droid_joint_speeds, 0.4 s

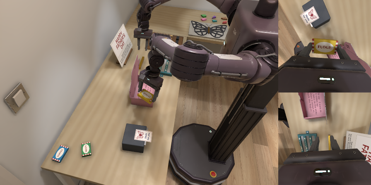R joints 103 39 -117 78 -69 23 -139, 564 -234 214, -3 18 -98, 100 -1 -3, 37. L joints 109 30 -118 108 -76 2 45, 466 164 216, 11 18 -98, 87 -50 0, 83. Torso joints 797. Base. Camera 394 814 939, 12 -67 -74, -98 -20 2

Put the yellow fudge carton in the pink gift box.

[0.00, 0.00, 0.00, 0.01, 0.00, 0.00, 0.00, 0.66, -0.32, -0.82, -0.13, -0.72, 0.19, 0.19, 0.81, 0.26, 0.002, 0.000, 0.000, 0.000]
